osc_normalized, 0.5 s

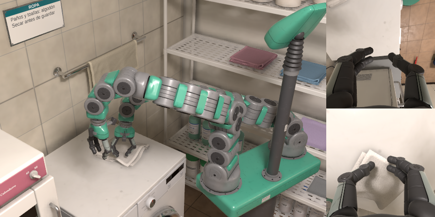R 400 518 919, -4 19 -98, 46 87 15, 26, tips 0 -22 144, 12 23 146, -12 21 146. L 241 687 1102, 4 2 -100, -98 -17 -5, 33, tips 0 26 146, 12 -24 147, -12 -24 147. Camera -900 1138 2051, 71 -46 -53, -55 -84 0

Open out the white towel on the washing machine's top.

[-0.031, 0.069, -0.037, -0.029, 0.158, -0.329, 0.48, 0.000, -0.031, 0.014, 0.000, 0.013, 0.007, 0.000, 0.027, 0.007, -0.004, 0.001, 0.001, 0.000, 0.000, 0.001, 0.47, 0.000, 0.000, 0.000, 0.000, 0.000, 0.000, 0.000, 0.000, 0.000]
